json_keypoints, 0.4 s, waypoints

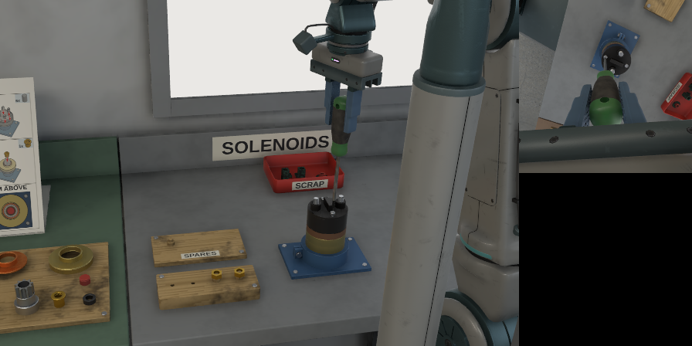R 460 118 292, 0 0 -100, 80 59 0, 31. Base. Camera -546 326 730, 88 -7 -47, -6 -100 3
{"arm": {"points": [460.0, 117.9, 411.8, 438.9, 102.7, 291.8, 480.3, 133.3, 291.7]}, "base": [0.0, 0.0, 0.000]}

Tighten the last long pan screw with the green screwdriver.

{"arm": {"points": [460.1, 117.0, 398.2, 443.1, 104.2, 278.2, 476.0, 130.0, 278.1]}}
